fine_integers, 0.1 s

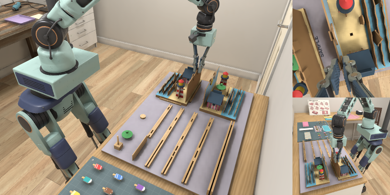R 500 369 137, 1 0 -100, -100 0 -1, 9. Base. Camera 718 -564 662, -37 71 -60, 88 47 1
49961,36944,13734,-22184,22223,-122,878,0,0,0

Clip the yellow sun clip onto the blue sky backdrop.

49960,36972,13634,-22184,22223,-122,1998,-5,-5,-1
